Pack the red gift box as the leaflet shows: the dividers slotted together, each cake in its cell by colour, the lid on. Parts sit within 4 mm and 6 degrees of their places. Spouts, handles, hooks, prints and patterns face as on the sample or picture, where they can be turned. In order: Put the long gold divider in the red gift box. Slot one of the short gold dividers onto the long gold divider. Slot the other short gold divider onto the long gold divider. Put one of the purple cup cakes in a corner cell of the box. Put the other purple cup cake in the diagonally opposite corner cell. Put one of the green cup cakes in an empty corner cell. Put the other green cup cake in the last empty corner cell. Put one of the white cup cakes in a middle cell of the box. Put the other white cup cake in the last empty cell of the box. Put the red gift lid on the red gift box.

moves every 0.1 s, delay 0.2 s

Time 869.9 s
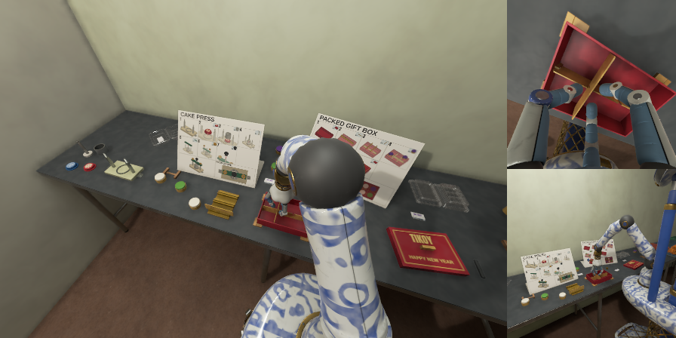C547 R529666352501600502595500468032t500475646i520512646m480512647e526547293

Rm499500500
hold
hold
R493499503500499503500
R488499505500499506500
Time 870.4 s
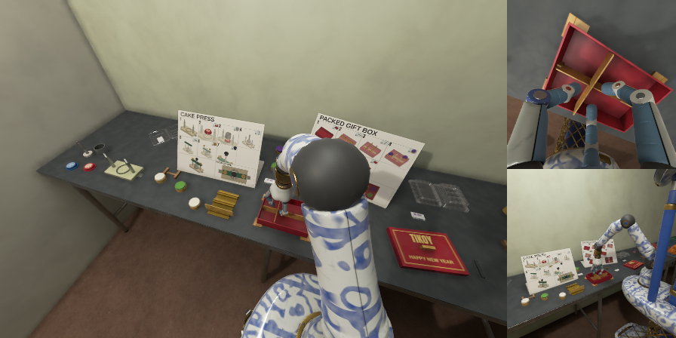C547 R529665352501600502595500468036t500474647i522513646m478513647e527546291

R491500504
R497502501
R499504500
R501506500
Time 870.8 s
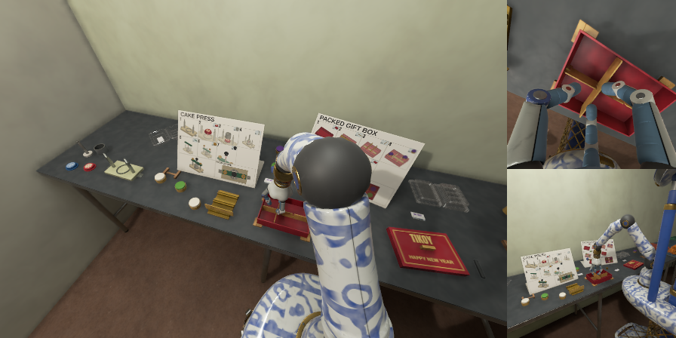C547 R526665354496600502595505469036t500474647i522513646m478513647e528547293

R501508500
R500510500
R500511500i501501501m500502501
R501510500
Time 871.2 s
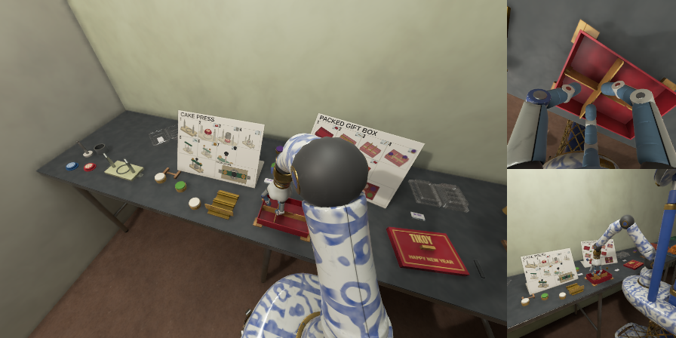C547 R526666354495600502595505469035t500474647i522512646m478512646e528548294

hold
Ri501502501m499502501
Rm499503501
hold
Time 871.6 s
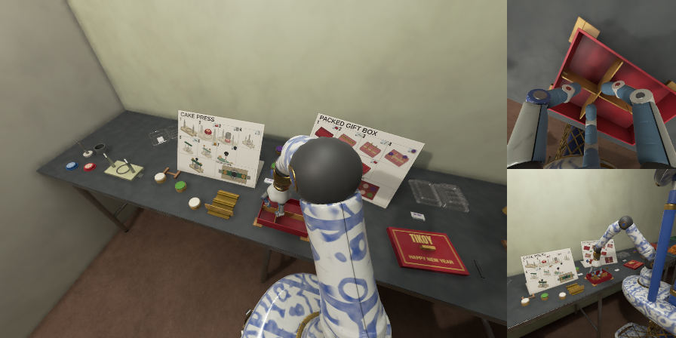C547 R526669354496600501595505469035t500474647i522512646m478512646e527549296

R500501500m498503501
R500495500i501502501
R498487500
R486482500i500500501m499500500
R474484500500498500500t500503500i497498500m503498500
R474490501500492500500t500505500i494496499m505496500
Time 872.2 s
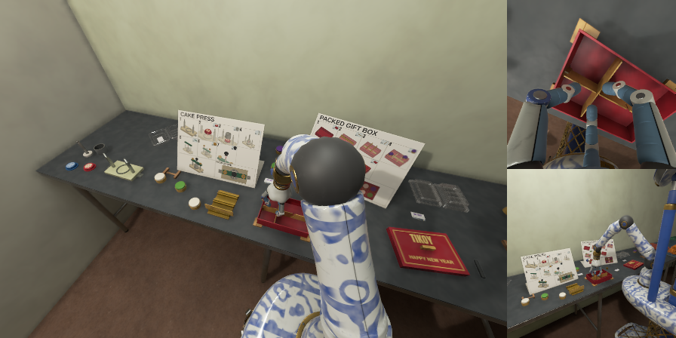C547 R525667354495600502595505469038t500474647i523514647m477514647e527548294

R482496500499485500500t500505500i494496499
R486499500500483499500t500505500i495496500m505497500
R485499500500482499500t500503500i498499500
R484499500500482500500t500505498i494496497m507496497
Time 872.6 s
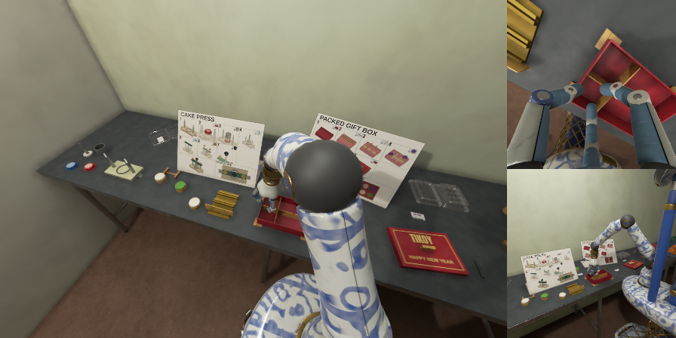C547 R516662354496600501598505480028t500478647i519511647m480512647e525547291

R484500501500482500500t500502500i498499500m502498500
R482500501500482499500t500504498i494497497m505497497
R481499500500482499500t500508496i489494494m511494494
R480499500500482500500t500501499i498499499m502499499
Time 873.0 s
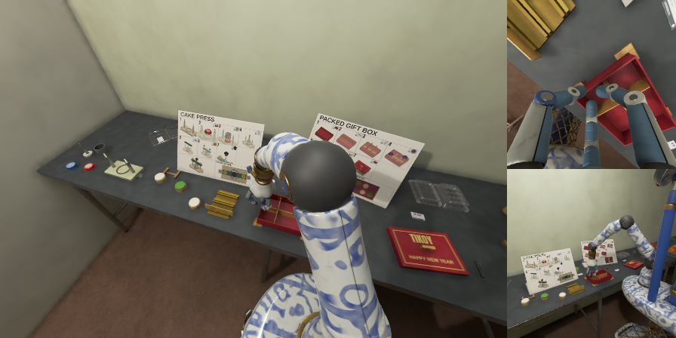C547 R509662354496600500600504508017t500483646i514508646m486508646e523548292

R479499500500482500500t500503499i496497498m505497498
R478500500501482500500t500506498i493496496m507496496
R477500500501482500500t500496503i506504504m494503504
R477500501500482500500
